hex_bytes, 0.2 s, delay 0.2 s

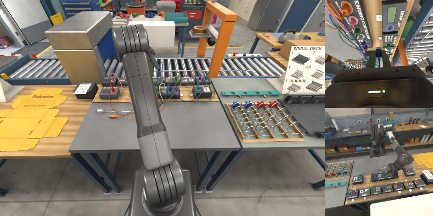R -30 430 794, 56 83 0, -1 0 100, 17. Base. Head 0 45. Camera 1452, 0 71 71, 100 0 0

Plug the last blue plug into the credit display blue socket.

8EB88B93B8047A47E7FFF800800800800800
